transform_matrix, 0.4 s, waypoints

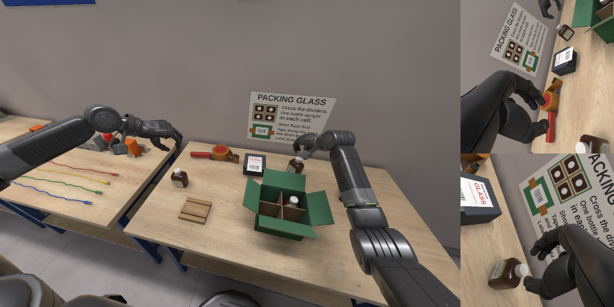R 684 -175 196, 30 -14 -94, 78 61 16, 34, tips 15 22 125, 24 71 126, 6 71 125, -10 40 66, -22 39 60. L 471 341 302, 34 1 -94, -58 79 -20, 22, tips 15 -28 124, 23 -65 126, 6 -65 125, -10 -41 66, -21 -40 59. Base. Head 13 40. Camera 75 21 656, 74 18 -64, 23 -97 0
right matrix: -0.551 0.777 0.304 0.684 0.781 0.608 -0.140 -0.175 -0.294 0.160 -0.942 0.196; gripper: 0.034; thumb: 0.015 0.022 0.125; index: 0.024 0.071 0.126; middle: 0.006 0.071 0.125; ring: -0.010 0.040 0.066; little: -0.022 0.039 0.060
left matrix: -0.737 -0.582 0.345 0.471 -0.616 0.788 0.013 0.341 -0.279 -0.203 -0.939 0.302; gripper: 0.022; thumb: 0.015 -0.028 0.124; index: 0.023 -0.065 0.126; middle: 0.006 -0.065 0.125; ring: -0.010 -0.041 0.066; little: -0.021 -0.040 0.059
base: 0.000 0.000 0.000
head: 0.233 0.697

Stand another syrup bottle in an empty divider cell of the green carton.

right matrix: -0.247 0.923 0.296 0.737 0.938 0.304 -0.166 -0.186 -0.244 0.237 -0.941 0.160; gripper: 0.038; thumb: 0.015 0.020 0.125; index: 0.024 0.073 0.126; middle: 0.007 0.074 0.125; little: -0.021 0.039 0.059
left matrix: -0.737 -0.582 0.344 0.472 -0.616 0.788 0.012 0.341 -0.278 -0.203 -0.939 0.301; ring: -0.010 -0.041 0.065
head: 0.232 0.696
